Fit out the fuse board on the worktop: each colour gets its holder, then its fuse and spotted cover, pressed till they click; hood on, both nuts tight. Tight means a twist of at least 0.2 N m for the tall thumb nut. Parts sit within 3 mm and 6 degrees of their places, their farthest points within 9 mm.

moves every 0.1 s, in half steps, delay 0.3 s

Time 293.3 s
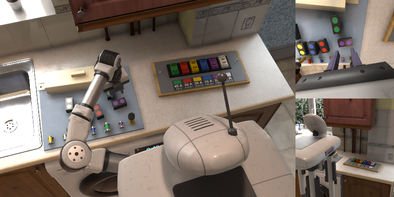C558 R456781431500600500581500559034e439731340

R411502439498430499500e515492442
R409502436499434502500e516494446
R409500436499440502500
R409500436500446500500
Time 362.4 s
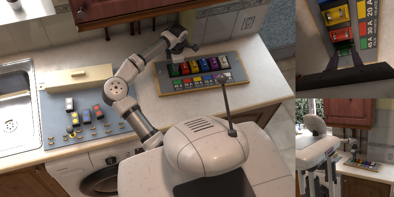C558 R524795480500600501518501402037e466739411

hold
R498498499500500500510
R498500499500500500505
R500500500
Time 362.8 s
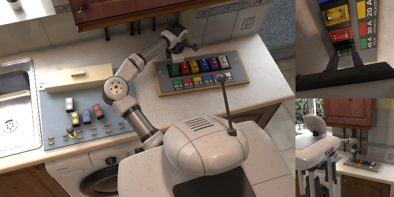C558 R525794480500600500518500402037e466738411

hold
hold
hold
R500492500
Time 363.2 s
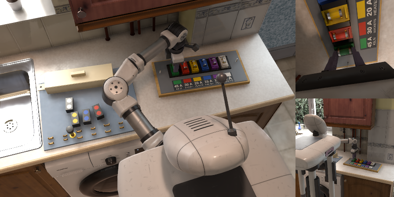C558 R524794480500600500518500402042e466738411

R498476499
R483468494
R455468483
R429474472500502500524
R412486467
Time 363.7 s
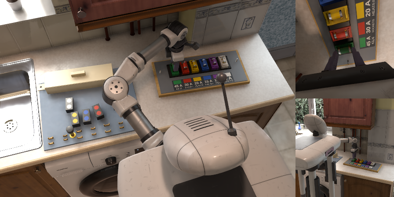C558 R523790479500600500518500402042e466736410

R404496464
R403500463
R403500463
R403500463500502500500
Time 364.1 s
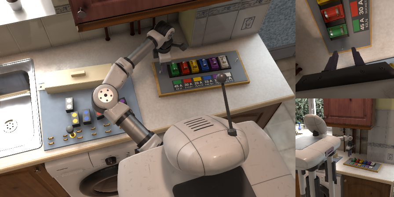C558 R505786472500600500518500402050e455735398

R403500462
R403500462
R403500463
R403500463
